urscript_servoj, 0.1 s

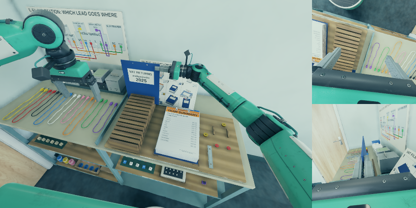R joints 67 13 -63 60 -36 46 -81, 755 105 330, 9 100 0, 100 -9 0, 3. L joints 115 69 -94 125 109 -101 57, 435 324 379, 0 0 -100, 0 100 0, 110. Torso joints 705. Base. Camera 137 15 679, 70 11 -70, 16 -99 0
servoj([1.1761, 0.2329, -1.0961, 1.0447, -0.6242, 0.7979, -1.4215]) # right
rq_move(247) # right
servoj([2.0059, 1.2050, -1.6327, 2.1736, 1.8964, -1.7623, 0.9959]) # left
rq_move(0) # left
set_torso([0.705])
set_base([0.000, 0.000, 0.0000])

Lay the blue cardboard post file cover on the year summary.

servoj([1.1961, 0.2522, -1.0964, 1.0689, -0.6237, 0.7962, -1.3904]) # right
rq_move(255) # right
servoj([2.0066, 1.2049, -1.6323, 2.1752, 1.8970, -1.7625, 0.9976]) # left
set_base([0.000, 0.000, -0.0001])
